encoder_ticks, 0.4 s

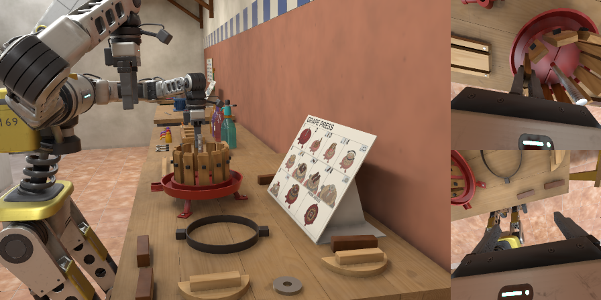R joints 128 70 -82 126 -51 116 -114, 260 -270 372, 0 0 -100, 0 -100 0, 110. L joints 84 42 -79 106 -92 98 -116, 428 162 180, 0 0 -100, 1 -100 0, 11. Torso joints 396. Base. Camera 349 -1135 445, 13 97 -22, 99 -14 -3
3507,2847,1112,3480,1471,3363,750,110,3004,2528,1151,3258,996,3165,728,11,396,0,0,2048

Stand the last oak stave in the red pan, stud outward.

3507,2847,1112,3480,1470,3363,750,110,2988,2530,1143,3258,981,3150,725,26,396,0,0,2048
